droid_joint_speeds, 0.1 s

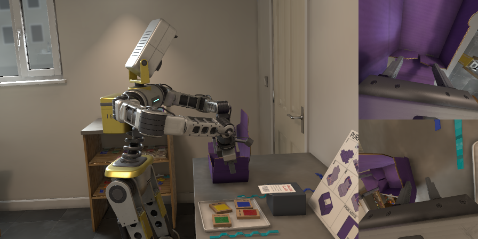R joints 87 55 -100 102 107 -54 29, 452 -150 103, 7 52 -85, 19 -85 -50, 37. L joints 66 46 -74 116 73 -95 -10, 384 166 82, 2 0 -100, -97 -23 -2, 76. Torso joints 461. Base. Camera 614 -1614 565, -24 95 -18, 97 23 -6

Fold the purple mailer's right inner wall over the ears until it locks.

[0.19, -0.23, -0.07, 0.28, -0.43, 0.00, 0.70, 0.53, 0.00, 0.00, 0.00, 0.01, 0.00, 0.00, 0.01, 0.30, -0.001, 0.000, 0.000, 0.00]
